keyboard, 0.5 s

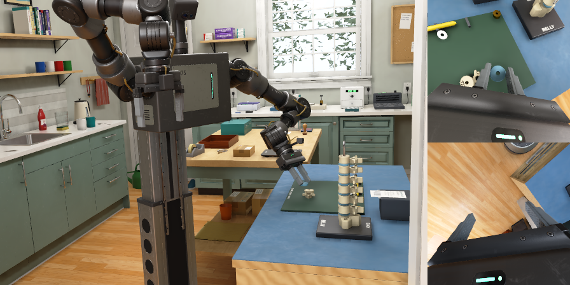R -143 147 1177, 0 100 0, 74 0 67, 110. L 326 488 1747, 43 74 -52, -78 0 -63, 34. Base. Camera 577, -1 18 98, 100 5 0

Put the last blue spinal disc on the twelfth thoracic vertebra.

L> d16 r24 s40 i2 e3 j2 x10
